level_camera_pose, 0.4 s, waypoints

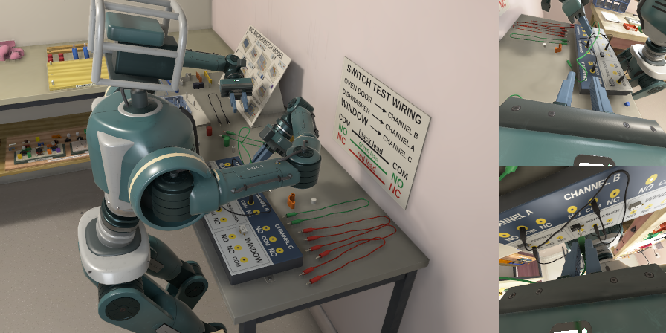R 36 791 1153, -61 72 -33, 35 -13 -93, 10. L -10 754 1437, 17 36 -92, -98 0 -18, 27. Base. Camera 1750, 2 57 82, 100 -3 0
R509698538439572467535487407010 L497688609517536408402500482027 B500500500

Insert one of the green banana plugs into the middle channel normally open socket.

R505709537438570465551502414000
